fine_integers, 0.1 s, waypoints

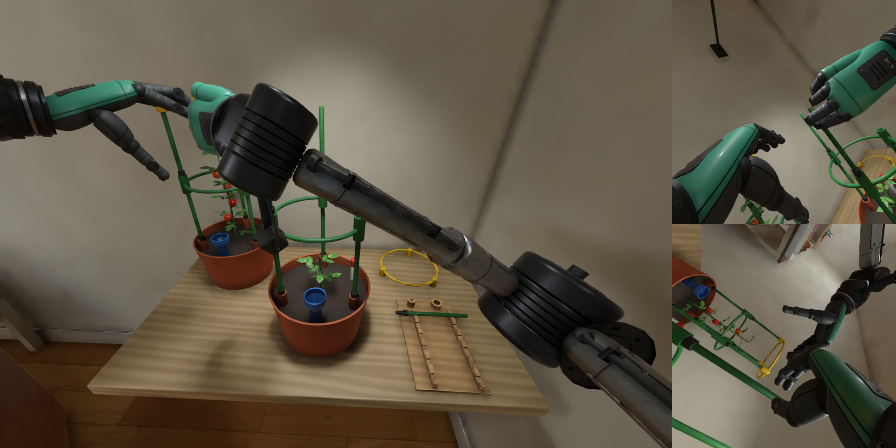R 572 95 522, 98 -19 0, 19 98 0, 17, tips 15 31 124, 24 62 126, 7 63 125, -10 42 56, -22 41 51. L 589 213 495, 47 -52 -71, -49 52 -70, 95, tips 15 9 124, 21 -101 126, 4 -102 125, -13 -103 122, -28 -101 104. Base. Head -4 19. Camera 175 -6 574, 87 -7 -49, -7 -100 1
57203,9512,52173,1534,15662,-1526,1657,1531,3098,12450,2419,6217,12604,663,6293,12516,-985,4227,5598,-2210,4147,5092,58922,21282,49502,-9790,24939,-10284,9526,1486,890,12402,2115,-10055,12591,398,-10217,12546,-1253,-10285,12201,-2783,-10135,10394,0,0,0,-709,3304

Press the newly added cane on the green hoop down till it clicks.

55850,9312,52242,1532,15685,-1566,2293,1531,2907,12448,2402,6475,12554,662,6433,12513,-991,4177,5904,-2151,3994,5404,59270,18845,49890,-9892,24812,-10380,9495,1490,889,12428,2118,-10259,12584,397,-10235,12544,-1250,-10303,12197,-2778,-10163,10410,16,26,-1,-716,3320
